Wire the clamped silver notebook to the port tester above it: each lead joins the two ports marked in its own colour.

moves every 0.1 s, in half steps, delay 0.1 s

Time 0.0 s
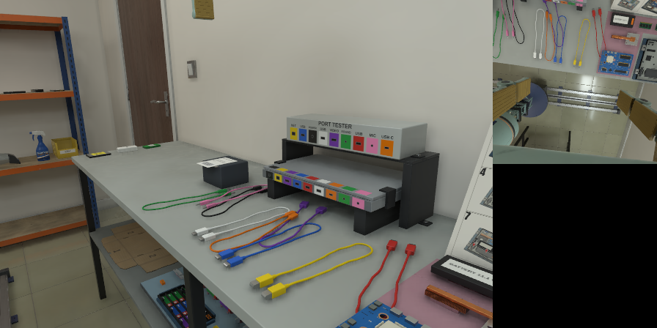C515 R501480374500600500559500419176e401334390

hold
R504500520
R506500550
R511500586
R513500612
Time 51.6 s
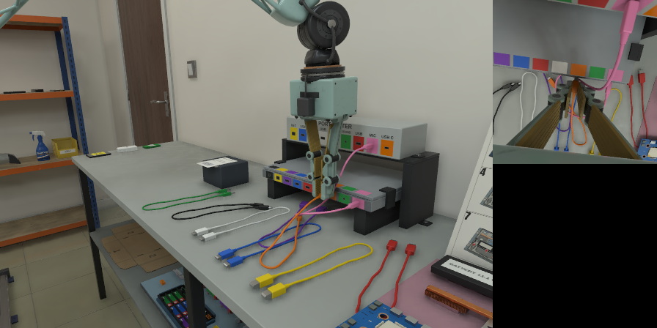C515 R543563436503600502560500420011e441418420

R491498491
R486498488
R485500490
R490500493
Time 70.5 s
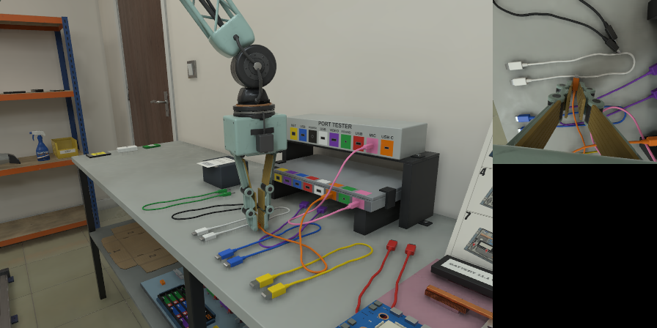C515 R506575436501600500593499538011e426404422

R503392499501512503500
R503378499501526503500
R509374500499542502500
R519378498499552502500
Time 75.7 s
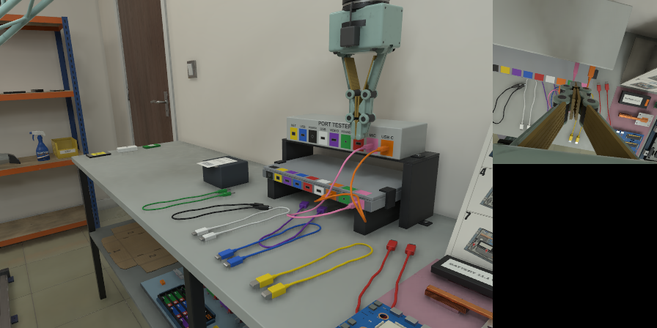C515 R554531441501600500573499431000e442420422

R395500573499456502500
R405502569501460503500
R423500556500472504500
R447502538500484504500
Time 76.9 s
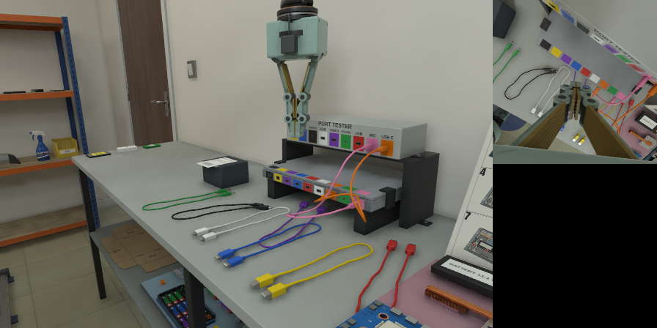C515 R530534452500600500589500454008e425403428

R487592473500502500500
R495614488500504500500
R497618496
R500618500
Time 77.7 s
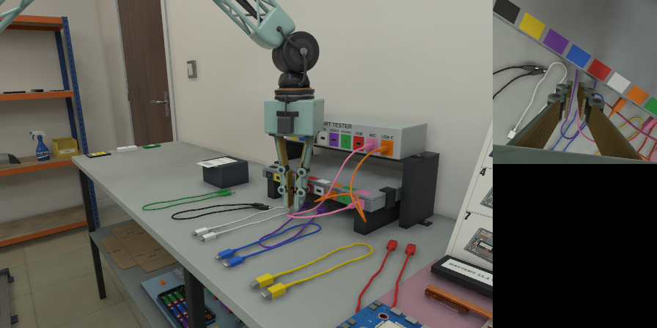C515 R528579449499600500587501451013e440419430

R500530500
R498516499501500498500
R500506500501500498487
hold
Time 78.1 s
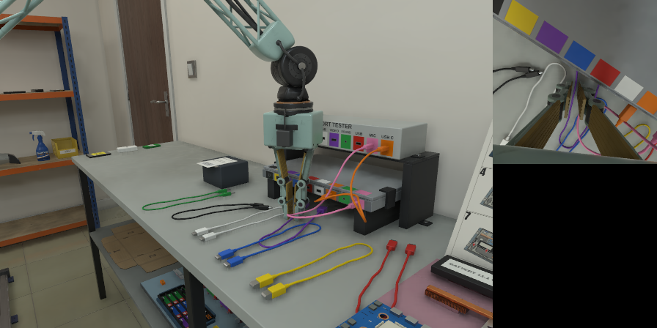C515 R528582449500600500587500451013e441420430

hold
hold
hold
hold
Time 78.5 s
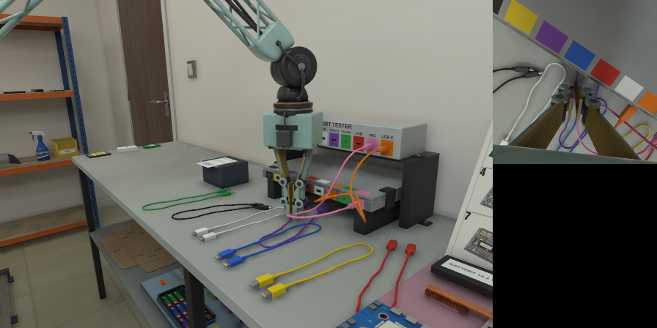C515 R528582449500600500587500451003e441420430

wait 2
R487490489500506500500
R476482477500512500500
R462482461500516500500
R453494452501520503500
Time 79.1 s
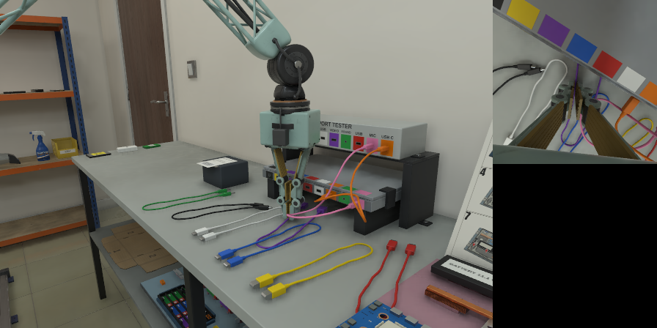C515 R525580445501600500584499446003e437415427

R448500447501522503500
R450500448499522502500
R454504453498518504500
R464506464498514504500
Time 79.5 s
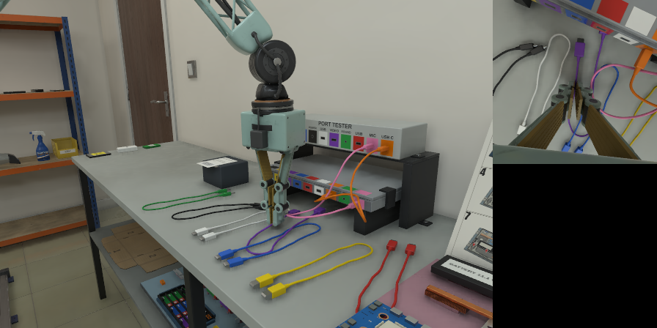C515 R514580434501600501574500433003e432409420

R479506480
hold
R500500500497500501500
hold
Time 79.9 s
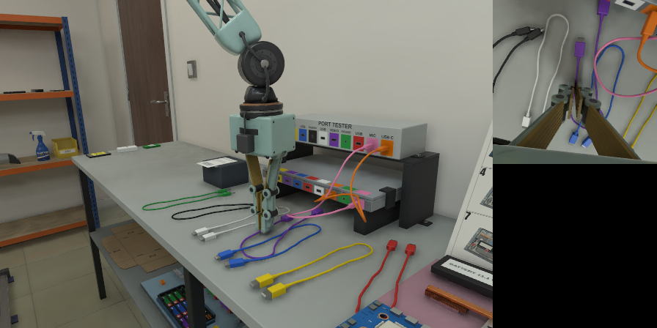C515 R510580430500600500571500430003e431408419

hold
hold
hold
R500500500500500500537
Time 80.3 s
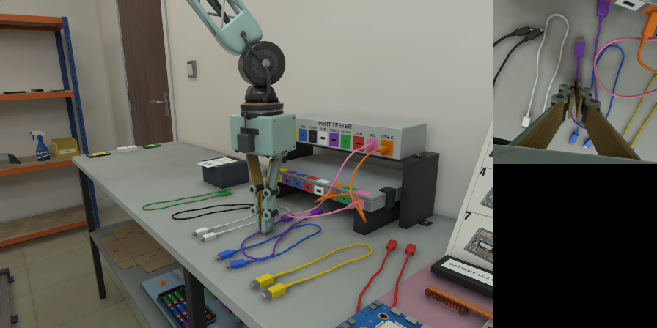C515 R510580430500600500571500430003e431408419

hold
hold
hold
hold
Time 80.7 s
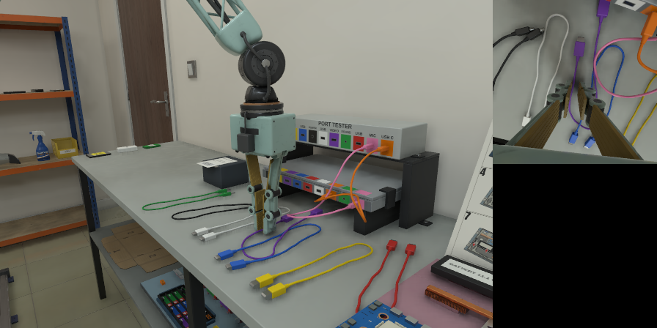C515 R510580430500600500571500430029e431408419

hold
R502498501
R508474506
R513444513
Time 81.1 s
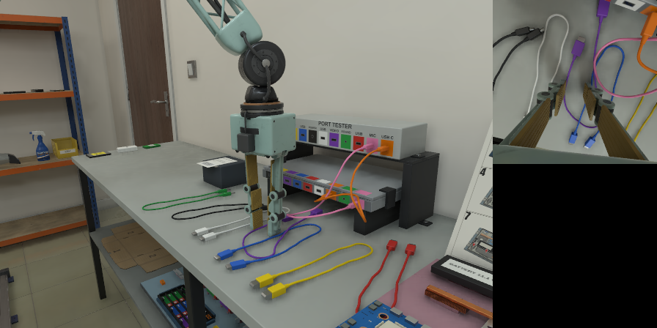C515 R511578431500600500571500430040e431407419

R510408512
R506384505
R500370500
R503368504
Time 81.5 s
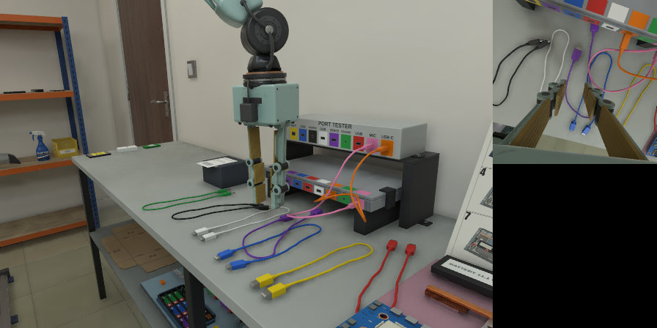C515 R512554432501600500571499430040e419397419

R515374519501498503500
R533390537501494503500
R554434558499492502500
R566478573499492502500
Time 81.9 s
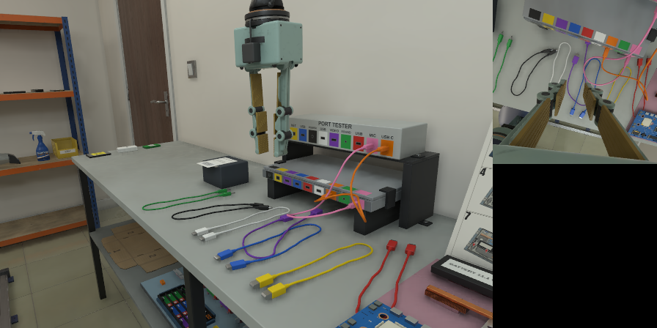C515 R518531440501600500573499432040e414394421

R560504568499494502500
R539506546500496500500
R520502523
hold
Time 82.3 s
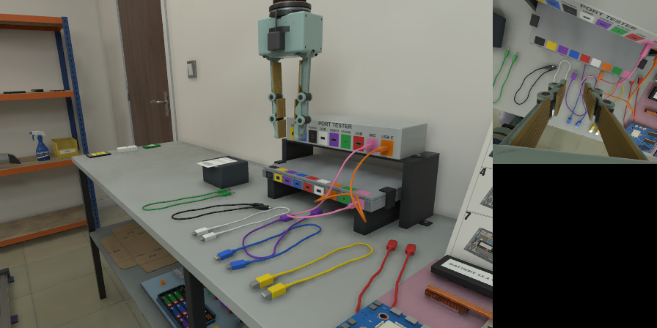C515 R527531450499600499575500434040e422401427

hold
R500500500
R502500501503500499460
hold
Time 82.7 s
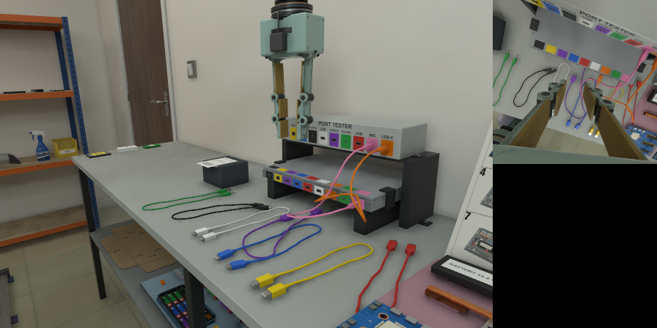C515 R528531450500600500576500434040e422401426

R500500500500500500500
hold
hold
hold
